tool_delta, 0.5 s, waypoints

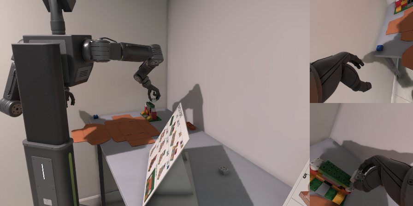R -10 423 1598, 0 100 0, 95 0 32, 27, tips 13 19 104, 20 58 105, 5 58 105, -9 36 47, -18 35 43. L -570 437 1514, 0 100 0, -28 0 -96, 49, tips 13 -8 104, 20 -70 106, 5 -70 105, -8 -34 55, -18 -33 50. Base. Camera 570, 0 27 96, 100 0 0

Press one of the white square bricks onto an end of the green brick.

R516493513500500493486t501514497i499493498m500493498r500500500l500500500 L500500500501500499501t500500500i499500500m500500500l500500500 B500501500
